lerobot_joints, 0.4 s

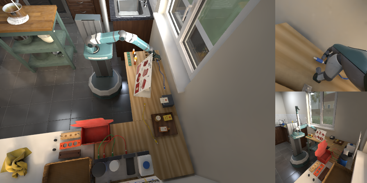R joints -88 69 58 16 0, 71 750 776, 0 0 -100, 3 100 0, 21, tips 17 22 107, 17 71 108, 7 43 74. Torso joints 596. Base. Camera 1126 353 2037, -44 9 -89, 7 100 6
{"j1.pos": -88.0, "j2.pos": 68.9, "j3.pos": 58.0, "j4.pos": 16.0, "j5.pos": -0.1, "grip.pos": 21, "thumb_x.pos": 16.7, "thumb_y.pos": 21.7, "thumb_z.pos": 107.0, "index_x.pos": 16.9, "index_y.pos": 71.1, "index_z.pos": 107.9, "middle_x.pos": 6.6, "middle_y.pos": 43.4, "middle_z.pos": 74.1, "t1.pos": 596.4, "forward.pos": 0.0, "left.pos": 0.0, "turn_left.pos": 0.0}

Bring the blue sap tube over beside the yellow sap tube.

{"j1.pos": -88.0, "j2.pos": 71.0, "j3.pos": 53.5, "j4.pos": 18.4, "j5.pos": -0.1, "grip.pos": 18, "thumb_x.pos": 16.9, "thumb_y.pos": 22.9, "thumb_z.pos": 106.0, "index_x.pos": 17.2, "index_y.pos": 68.6, "index_z.pos": 107.7, "middle_x.pos": 6.6, "middle_y.pos": 43.4, "middle_z.pos": 74.1, "t1.pos": 596.4, "forward.pos": 0.0, "left.pos": 0.0, "turn_left.pos": 0.0}
